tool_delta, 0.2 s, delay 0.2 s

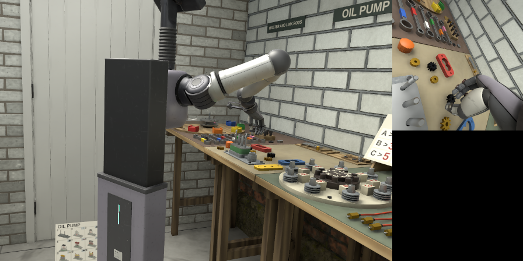R 281 243 1522, 5 100 -5, 71 0 71, 20, tips 13 24 105, 17 56 105, 3 56 105, -11 56 102. Base. Camera 1203, 1 16 99, 100 -6 0

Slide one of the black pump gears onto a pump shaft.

R488512501500500500525t500487500i500513500m500513500r500512500 B500500500
